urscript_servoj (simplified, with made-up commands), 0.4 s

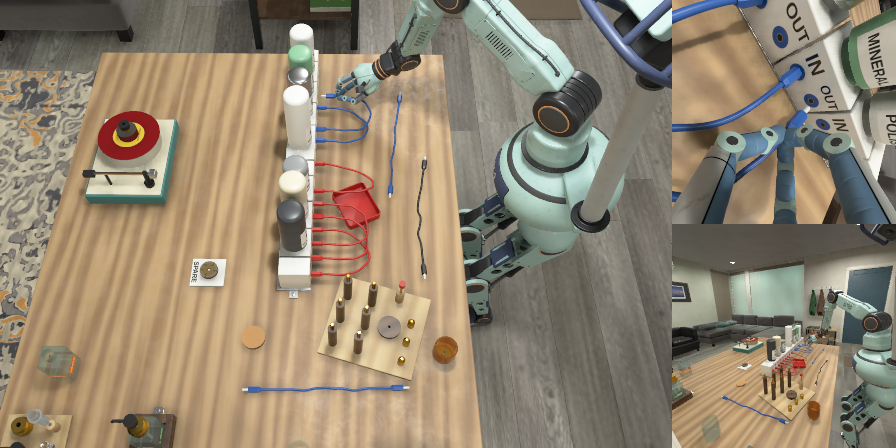R joints 41 52 106 -56 -40 81, 511 -312 50, 74 1 -68, 35 -86 38, 0, tips 0 -6 145, 3 5 142, -8 7 146. Torso joints 285. Base. Camera 505 965 1469, 1 -50 -87, -100 -1 0
servoj([0.7092, 0.9066, 1.8551, -0.9830, -0.7004, 1.4219])
rq_move(255)
set_thumb([0.000, -0.006, 0.145])
set_index([0.003, 0.005, 0.142])
set_middle([-0.008, 0.007, 0.146])
set_torso([0.285])
set_base([0.000, 0.000, 0.0000])

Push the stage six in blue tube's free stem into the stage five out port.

servoj([0.7101, 0.9078, 1.8494, -0.9969, -0.7006, 1.4283])
set_thumb([0.000, 0.006, 0.138])
set_index([-0.002, -0.002, 0.138])
set_middle([0.009, -0.005, 0.133])
set_base([0.000, 0.000, 0.0001])
